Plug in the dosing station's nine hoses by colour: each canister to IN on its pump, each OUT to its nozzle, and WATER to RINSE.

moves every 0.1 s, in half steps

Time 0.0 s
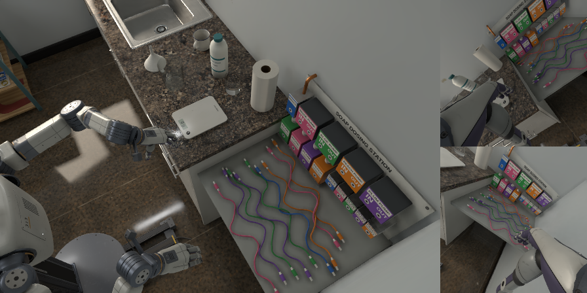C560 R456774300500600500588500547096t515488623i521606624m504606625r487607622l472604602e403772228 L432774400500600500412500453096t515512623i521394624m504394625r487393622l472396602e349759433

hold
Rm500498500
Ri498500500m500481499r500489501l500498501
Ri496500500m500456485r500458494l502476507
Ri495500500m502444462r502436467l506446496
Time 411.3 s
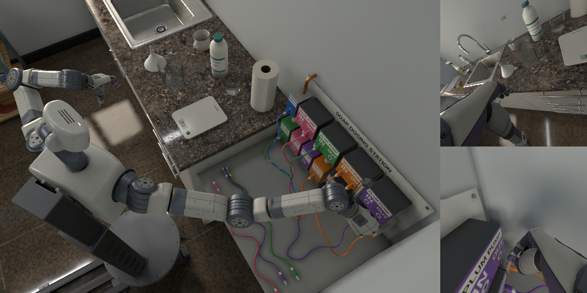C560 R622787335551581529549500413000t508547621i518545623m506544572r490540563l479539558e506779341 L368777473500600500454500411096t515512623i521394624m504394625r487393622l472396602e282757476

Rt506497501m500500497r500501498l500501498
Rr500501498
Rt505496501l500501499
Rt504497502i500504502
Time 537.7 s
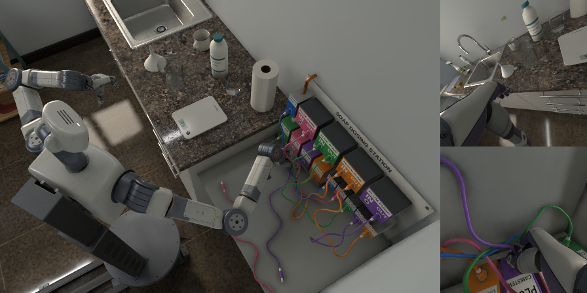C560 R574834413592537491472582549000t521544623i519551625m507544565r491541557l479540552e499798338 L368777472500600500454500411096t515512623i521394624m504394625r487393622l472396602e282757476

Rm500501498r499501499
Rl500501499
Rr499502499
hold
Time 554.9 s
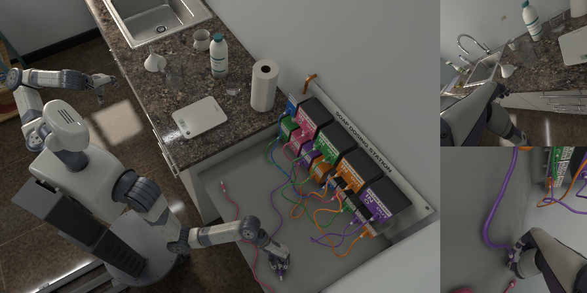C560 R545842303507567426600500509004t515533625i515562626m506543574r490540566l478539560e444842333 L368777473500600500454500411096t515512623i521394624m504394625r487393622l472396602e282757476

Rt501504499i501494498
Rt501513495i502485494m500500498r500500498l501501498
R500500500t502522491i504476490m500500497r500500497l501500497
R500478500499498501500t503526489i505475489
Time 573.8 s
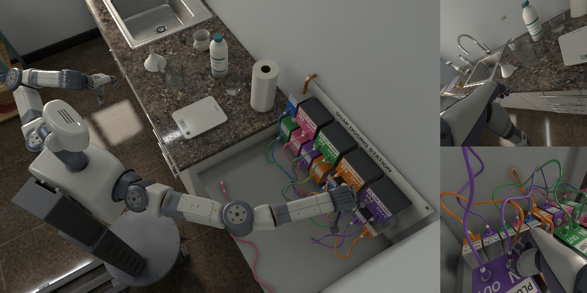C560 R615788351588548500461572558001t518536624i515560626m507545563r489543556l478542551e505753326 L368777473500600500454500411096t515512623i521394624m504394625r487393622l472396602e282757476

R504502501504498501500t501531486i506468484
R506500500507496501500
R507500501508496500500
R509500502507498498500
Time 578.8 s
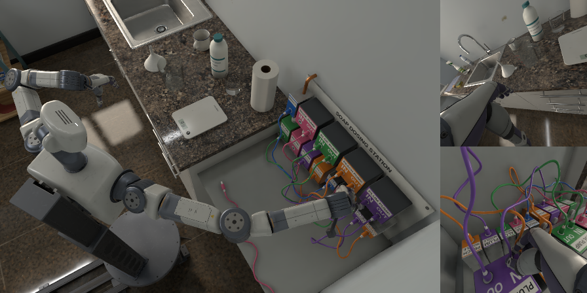C560 R613788349589546503463568563000t518538625i517555626m506544564r490541557l479541552e503755322 L367777472500600500454500411096t515512623i521394624m504394625r487393622l472396602e282757476

R510500509m500501499r500501499l500501499
R502500504
R496502499
R493502496r500502499
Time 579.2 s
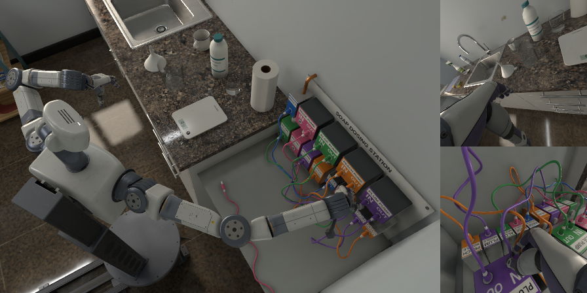C560 R613788349590544503464568563000t517537625i516555626m506545563r490542556l478542551e502758318 L368777473500600500454500411096t515512623i521394624m504394625r487393622l472396602e282757476

R493502496
hold
hold
hold
R499498499
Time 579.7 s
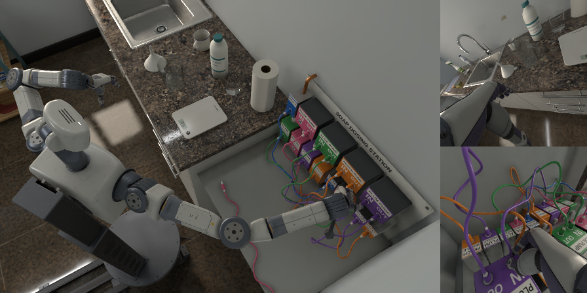C560 R612788349590544503464569563000t516537625i516555626m506545563r490543556l478542551e502759317 L368777473500600500454500411096t515512623i521394624m504394625r487393622l472396602e282757476

hold
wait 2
Rt501518493i503482493
R496500496t500508496i501493496m500500502r500499502l501499502
R495500493t500495499i500506499m500499507r500498506l501498505
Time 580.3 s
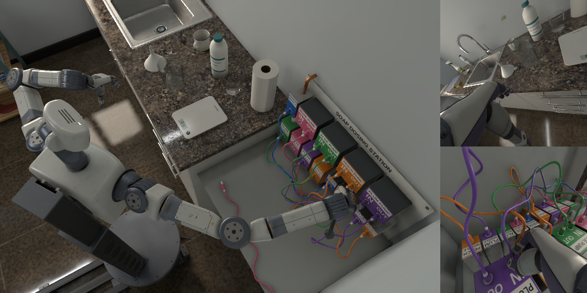C560 R612788349590544503464569563000t515536624i516555626m506545564r490542557l478541552e502759317 L368777473500600500454500411096t515512623i521394624m504394625r487393622l472396602e282757476

Rt500489500i499513500r500498509
R496498496t501488500i499514500r500498507l500499504
Rt500491500i499513500m500500502r500499506
Ri499508499m500500502l500500502
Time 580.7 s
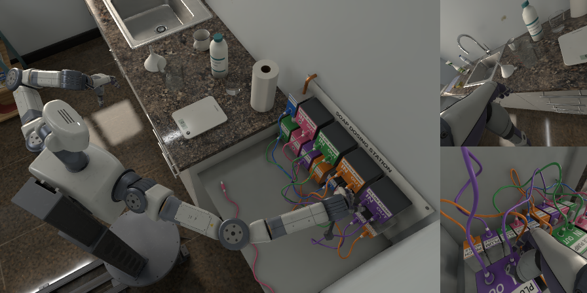C560 R612788348590544503464568563017t515525624i515570625m506544570r490540566l478540557e501760316 L368777473500600500454500411096t515512623i521394624m504394625r487393622l472396602e282757476

Rt499500500i499505500m500500502r500500503
R491494498m500500502l500500502
R473482492m500500502
R451472477i500499500m500500502
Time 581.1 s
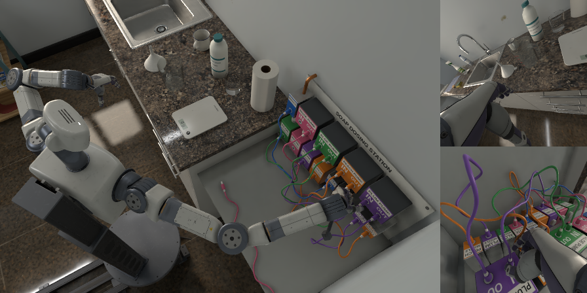C560 R608786347590544503464568563018t515525624i515573625m506544573r490540568l478540559e500762314 L368777473500600500454500411096t515512623i521394624m504394625r487393622l472396602e282757476

R428466454i500497500m500500502r499501500
R413470438500498500500i500496500r500500499
R399482442497494497500i500496500e450588448
R392502468493486493500r500500499l501499501
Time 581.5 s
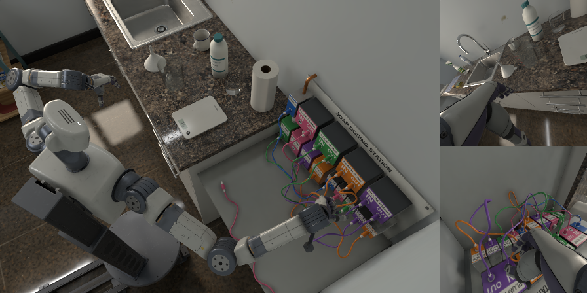C560 R590781337590543506463570562016t515526624i515570625m506544574r490540567l478540559e492780304 L368777473500600500454500411096t515512623i521394624m504394625r487393622l472396602e282757476

R390526509487472488500r500500499
R393546541484460485500i500499500
R397554558481454483500
R400556561482456487500e443550471
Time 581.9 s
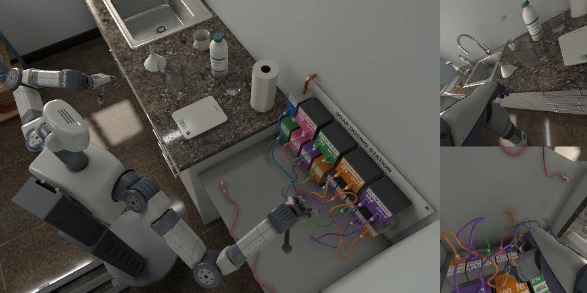C560 R569789345591534525458580542016t515526624i515569625m506544574r490540566l479539560e480796296 L368777473500600500454500411096t515512623i521394624m504394625r487393622l472396602e282757476

R399554560487456496500
R399552560492458512500
R401550559499462528500
R403552558502464542500
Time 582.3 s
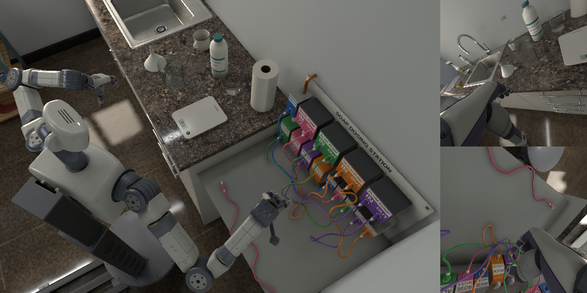C560 R548799358577544546441577526016t515526624i515569625m506544574r490540566l479539560e472802293 L368777473500600500454500411096t515512623i521394624m504394625r487393622l472396602e282757476

R403552558503464548500
R403550558503464548500
R404550559504466549500e509496505
R403550558504466549500e507496504
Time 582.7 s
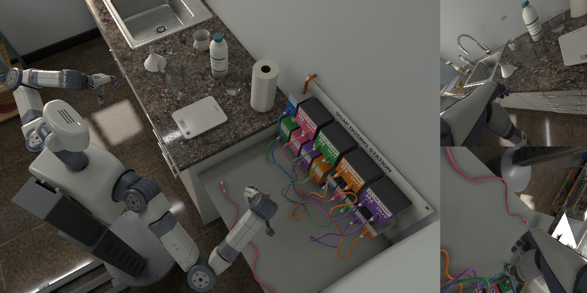C560 R530809369552561560418556513016t515526624i515569625m506544574r490540566l479539560e473802294 L368777473500600500454500411096t515512623i521394624m504394625r487393622l472396602e282757476

R400550552506466551500
R395550548507466549500
R396550547508466548500
R396552547508466548500e502514513
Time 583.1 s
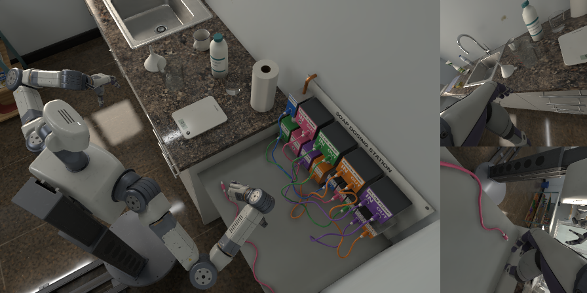C560 R508819380515569571404527494016t515526624i515569625m506544574r490540566l479539560e473804296 L368777473500600500454500411096t515512623i521394624m504394625r487393622l472396602e282757476

R401550545510468546500e504514514
R416554537507474541500
R446562524504484525500
R474558511502492513500
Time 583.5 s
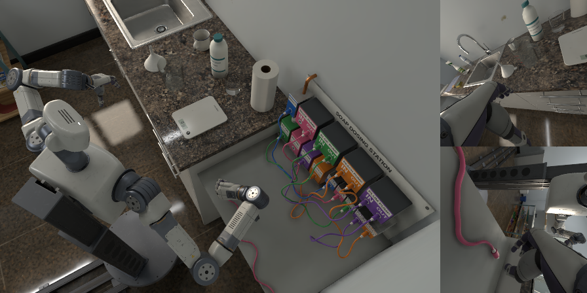C560 R491830388484565574403502478016t515526624i515569625m506544574r490540566l479539560e473808299 L368777473500600500454500411096t515512623i521394624m504394625r487393622l472396602e282757476

R492534503
hold
hold
hold
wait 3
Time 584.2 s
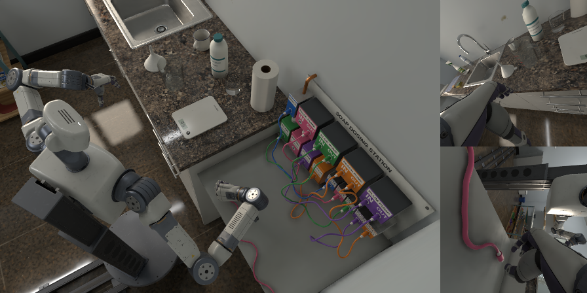C560 R490834388482564574403500476016t515526624i515569625m506544574r490540566l479539560e472809299 L368777473500600500454500411096t515512623i521394624m504394625r487393622l472396602e282757476

R503516500503498503500
R503530500506498503500
R503536500
R500530500
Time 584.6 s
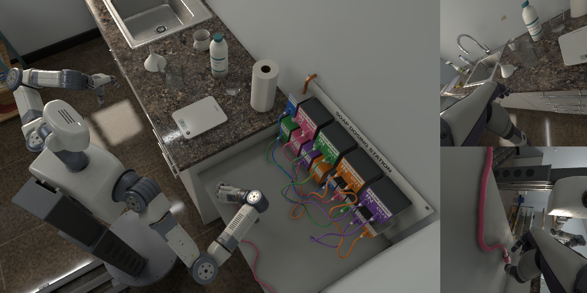C560 R490840388481562576403500476016t515526624i515569625m506544574r490540566l479539560e471811300 L368777473500600500454500411096t515512623i521394624m504394625r487393622l472396602e282757476

R500522500
R499514501
Re504494498
hold
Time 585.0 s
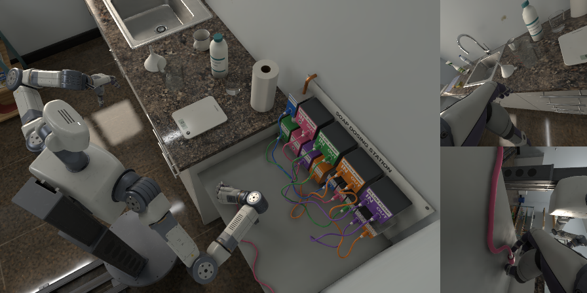C560 R490842388481562576403500476016t514526624i515569625m506544574r490540566l479539560e471812300 L368777473500600500454500411096t515512623i521394624m504394625r487393622l472396602e282757476

R501500499t501500500
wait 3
Rt501499500
hold
hold
R500502500t500504500i500495500
hold
Ri500495500
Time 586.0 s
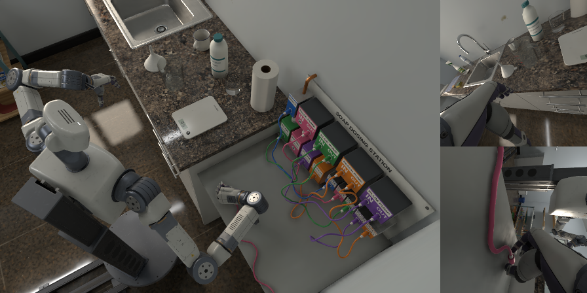C560 R490842388481562576403500476014t514526624i515567625m506544574r490540566l479539560e471811300 L368777473500600500454500411096t515512623i521394624m504394625r487393622l472396602e282757476

R500502500t501504500i501494500
Rt501504500i501494500
Ri501493499
Rt500504500i501492499
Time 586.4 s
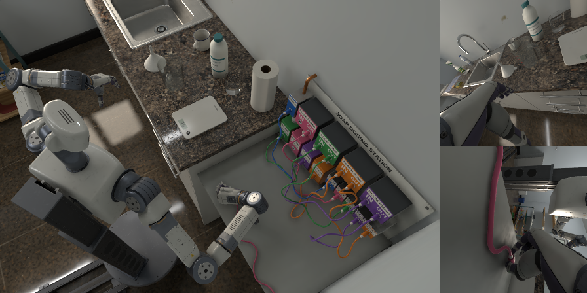C560 R490842388481562576403500476007t515531624i515563626m506544574r490540566l479539560e471811300 L368777473500600500454500411096t515512623i521394624m504394625r487393622l472396602e282757476

Rt500504500i501492499
Rt500504500
R501500501t501505499i501493498l500500499
R501480501t502514495i503484494m500500497r500500497l500500498
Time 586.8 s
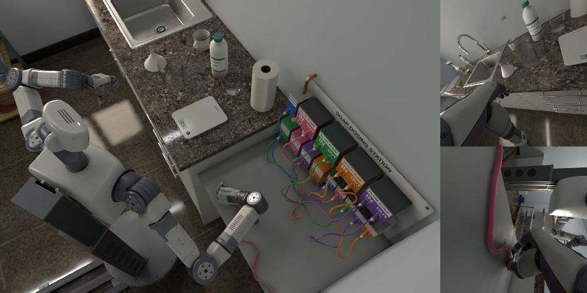C560 R490842388481562576403500475004t515533625i515561626m506544574r490540566l479539560e471811300 L368777473500600500454500411096t515512623i521394624m504394625r487393622l472396602e282757476

R504458504500506497500t503523490i505475489l501500497
R511458512501522487500t501518493i503482493m500500497r500500497
R518474522500540479500t501511496i502490496m500500497r500500497l501501497
R530486529500550479500t501513496i502487495m500500497r500500497
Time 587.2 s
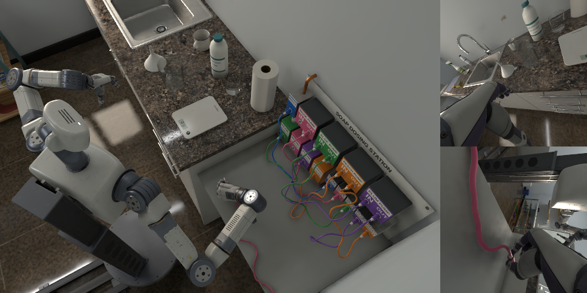C560 R493835390497563577401507490003t515533624i516559625m506544571r490540563l479539557e468812298 L368777473500600500454500411096t515512623i521394624m504394625r487393622l472396602e282757476

R542490534502554480500t501516495i503485494m500500497r500500497l500500498
R552488538502556483500t501514495i502486495m500500497r500500497l500500498
R557486538502556486500t501516494i502485494m500500497l500500498
R563482538502556489500t502518494i503482493m500500497r500501497l500501498e499506507
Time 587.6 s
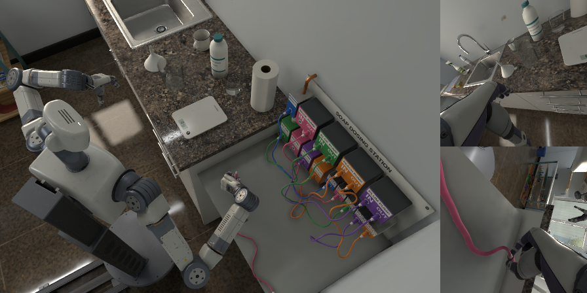C560 R504833397533561572406519527003t515533624i516559625m507544567r490540559l479539554e464815298 L368777473500600500454500411096t515512623i521394624m504394625r487393622l472396602e282757476

R569478537502556491500t502521493i504480492m500500497l500501498
R574472534503556494500t502523491i504478490m500500497
R575468530501558499500t502524490i503476489m500501498r499501499l500501499
R578462527500558503500i501476489l500501499
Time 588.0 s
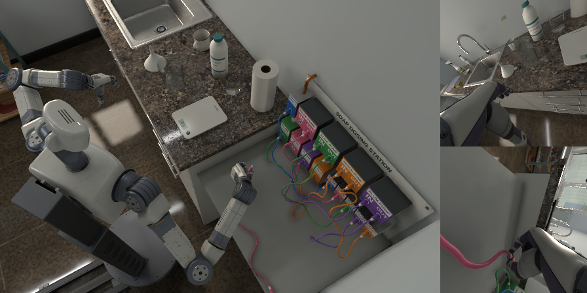C560 R520827403561559553424522562001t513535623i521558626m507544563r490541557l479541552e468815301 L368777473500600500454500411096t515512623i521394624m504394625r487393622l472396602e282757476

R579454525497556506500t506523491m500501499
R581454527496548510500r500501499
R584458529495540512500
R583482536496524507500
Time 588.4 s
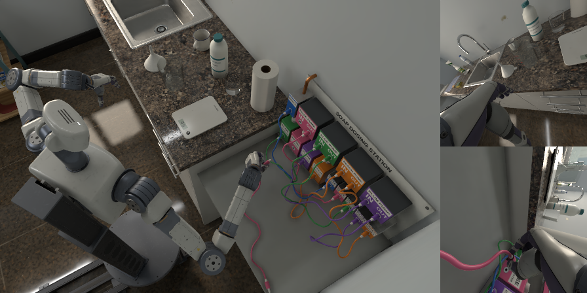C560 R537819408571564529448520583002t513535624i518559625m507545563r490542556l478541551e481809309 L368777473500600500454500411096t515512623i521394624m504394625r487393622l472396602e282757476

R579508547497510503500t507521492i502478491r500502499
R571530555t507523490i503476489
R564542560t507523491e533496562
R555550565
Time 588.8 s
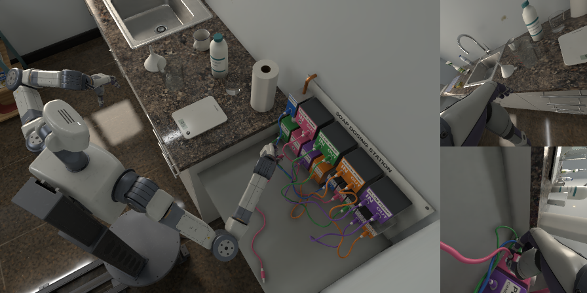C560 R552823418571566524452520585003t515534624i516559625m507545563r490543556l478541551e491804320 L368777473500600500454500411096t515512623i521394624m504394625r487393622l472396602e282757476

R543552563501500499500i504477490
R531544552t500524490i505475489
R521534540
R510520522t499521492i504478491
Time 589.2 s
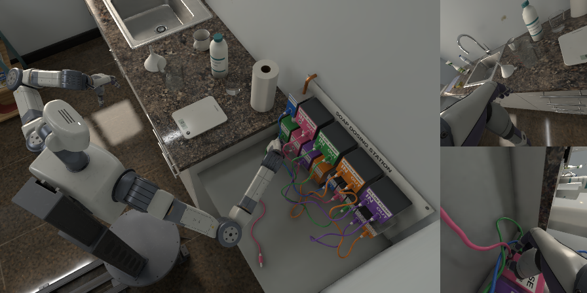C560 R560831428571565525452520586003t518534624i516558625m507545562r490543556l478541551e493807332 L368777473500600500454500411096t515512623i521394624m504394625r487393622l472396602e282757476

R503510508t499514496i503485495
Rt498511497i502488496
R500502500
Rt500515495i502485494
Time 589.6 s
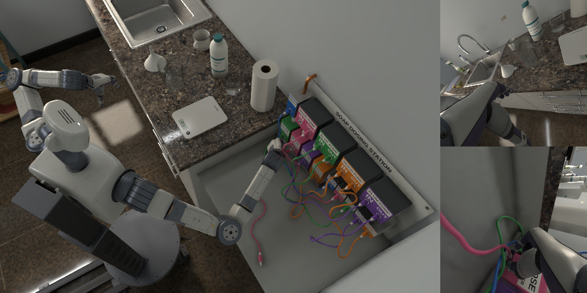C560 R560832429571565525452520586004t516533624i516559626m507545562r490543556l478541551e493807333 L368777473500600500454500411096t515512623i521394624m504394625r487393622l472396602e282757476

Rt500513496i502487496
hold
hold
R503502503
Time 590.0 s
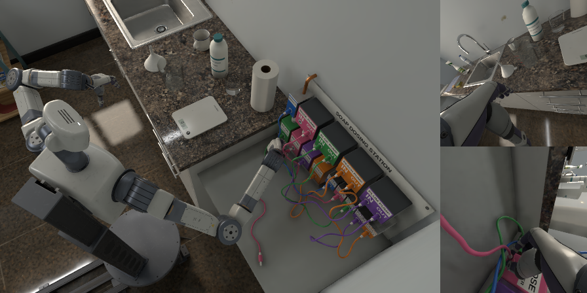C560 R560832429571565525452520586004t516533624i516559626m507545562r490543556l478541551e493807333 L368777473500600500454500411096t515512623i521394624m504394625r487393622l472396602e282757476

R506504505
R509504505
R510502507
R510500507
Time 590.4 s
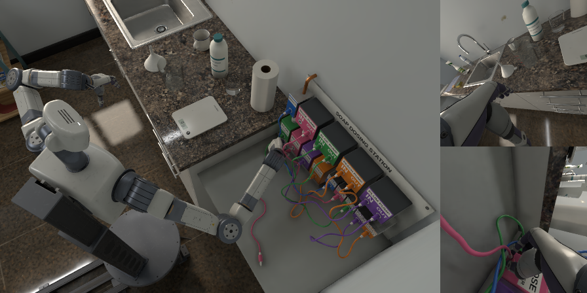C560 R562833430571565525452520586004t516533624i516559626m507545562r490543556l478541551e494807335 L368777473500600500454500411096t515512623i521394624m504394625r487393622l472396602e282757476

R509500505t501515495i503484494
Rt501518494i503482493
R503500503t501520493i503480492
Rt502523491i504477490
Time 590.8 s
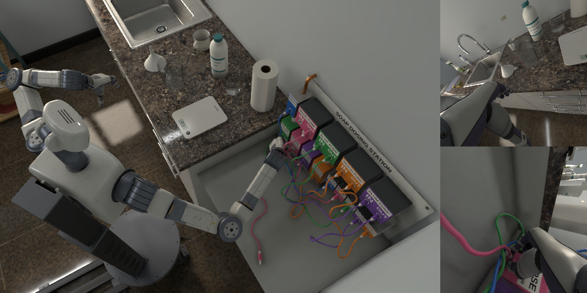C560 R563833431571565525452520586003t516533624i516558626m507545562r490543556l478541551e494807336 L368777473500600500454500411096t515512623i521394624m504394625r487393622l472396602e282757476

Rt502525490i505475489
Rt502526490i505474488
hold
hold
R504502501
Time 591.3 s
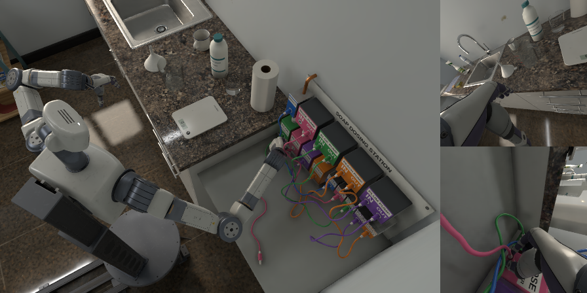C560 R563833431572565525452520586003t516534624i516558626m507545562r490543556l478541551e494807336 L368777473500600500454500411096t515512623i521394624m504394625r487393622l472396602e282757476

R507502504
hold
hold
hold
hold
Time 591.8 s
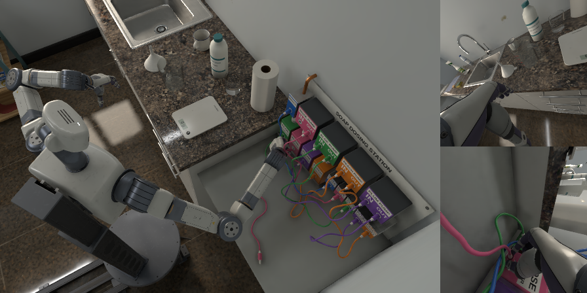C560 R563832431572565525452520586003t516534624i516558626m507545562r490543556l478541551e494807336 L368777473500600500454500411096t515512623i521394624m504394625r487393622l472396602e282757476

hold
R507502504t503530487i506470485
R510502504t503531486
R512502505
R513502506
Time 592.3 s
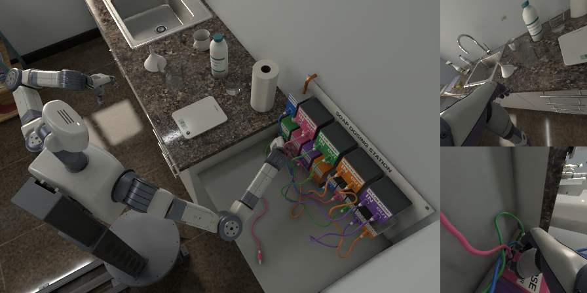C560 R564833431571565525452520586003t516534624i516558626m507545562r490543556l478541551e494807337 L367777473500600500454500411096t515512623i521394624m504394625r487393622l472396602e282757476

R513502506
R512502505
hold
hold
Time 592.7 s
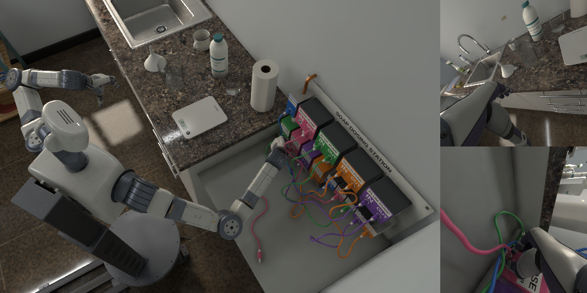C560 R564833432571565525452520585002t517534624i516558626m507545562r490543556l478541551e494807338 L367777472500600500454500411096t515512623i521394624m504394625r487393622l472396602e282757476

R511502502
hold
hold
R504502501t502528488i506472486m500500501r500499501
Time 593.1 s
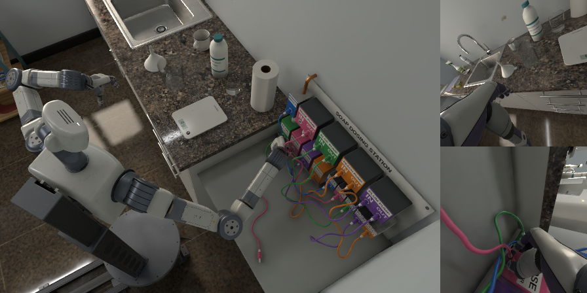C560 R564833432571565525452520585002t517534624i516558626m507545562r490543556l478541551e494807338 L367777473500600500454500411096t515512623i521394624m504394625r487393622l472396602e282757476

R500502500t500515495i503485494m500499505r500498503l500500503
Rt499500499i500501499m500499509r500499505l501498507
R501502499t498495500i499506500m500499507r500498506l500499505
R496502496500498497500t498494500i499507500m500500505r500499504l500499503
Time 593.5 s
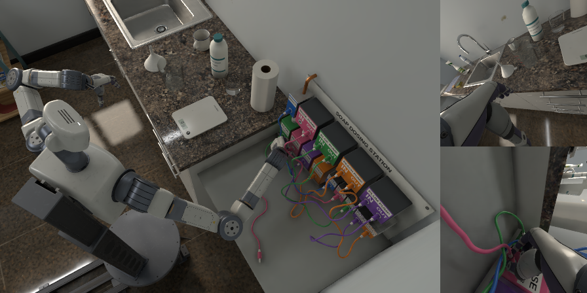C560 R564833431572565525452520586006t515531624i515562625m507544570r490541562l478540556e494807337 L368777473500600500454500411096t515512623i521394624m504394625r487393622l472396602e282757476

R488502492m499500504r500500502l500500502
R485502489500498497500i500504500m499500505r500500502
R487502491503500497500t500500501i499503500m499500505r500500502
R490504493501500499500t500501500m500500504r500500502l500500501
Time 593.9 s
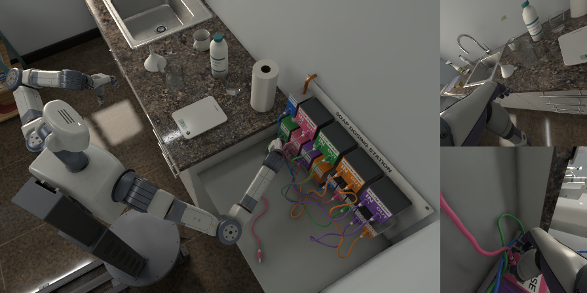C560 R561833430573563527452520585012t515528625i515566625m506544576r490541564l478540558e493808333 L368777473500600500454500411096t515512623i521394624m504394625r487393622l472396602e282757476

Rr500500502
hold
Rr500499501l501499501
Ri500499500
hold
Ri500498500m500500499
R501500501t500504500i500495500m500500498
Ri501495500m500500498
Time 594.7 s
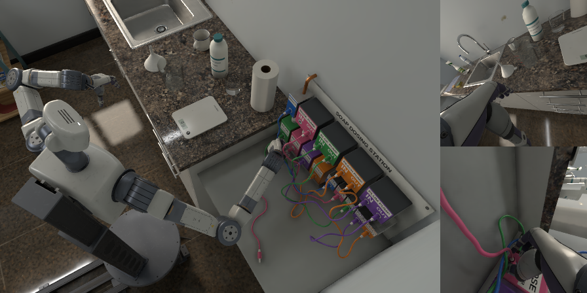C560 R561833429573563527452520585009t515530624i515565626m506543576r490540566l479539560e493808333 L368777473500600500454500411096t515512623i521394624m504394625r487393622l472396602e282757476

Ri501494500
Rt500504500i501494500
Ri500495500
Rt500504500i500494500
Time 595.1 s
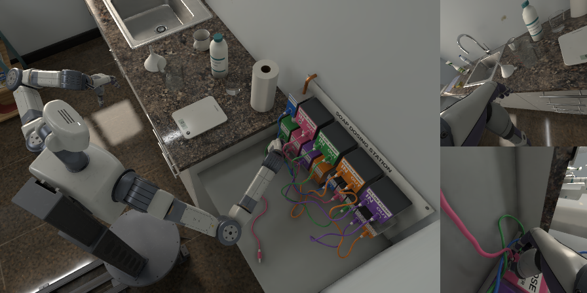C560 R561833429573563527452520585001t515535624i516558626m506543575r490540566l479539560e493808333 L368777473500600500454500411096t515512623i521394624m504394625r487393622l472396602e282757476

Rt500504500i500494500
R501500501t500504500i500499499
Rt500502499i501495498
Rt501509497i502488496m500500498r500500499l500500499
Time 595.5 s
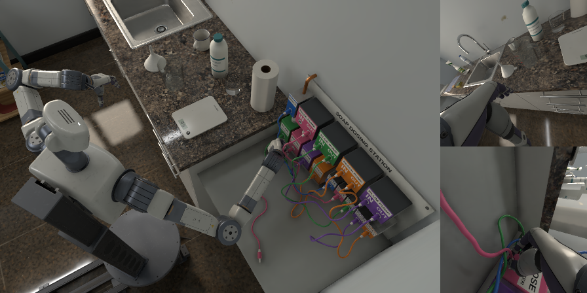C560 R561833429573563527452520585000t515537625i516557626m506543575r490540566l479539560e493808333 L368777473500600500454500411096t515512623i521394624m504394625r487393622l472396602e282757476

R503500503t501514495i503482494m500500497r500500497l500500497
R509500505t502517494i504480493m500500497l501500497
R514498505t502518494i504480492m500500497r500500497
R517500508m500500497r500500497l501501497
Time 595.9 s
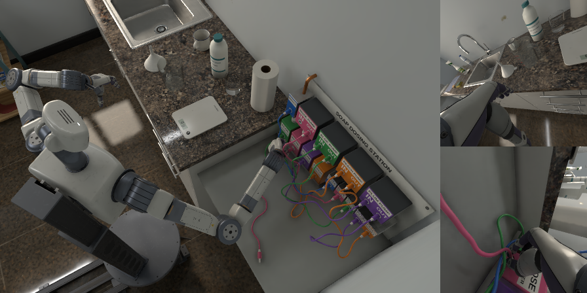C560 R562833430573563527452520585000t517538624i522553626m506543571r490540563l479539557e493808334 L367777473500600500454500411096t515512623i521394624m504394625r487393622l472396602e282757476

R517500508m500500497
R520494510m500500497r500500497
R522490509501502496500i503486494m500500497r500500497l500500498
R525490509
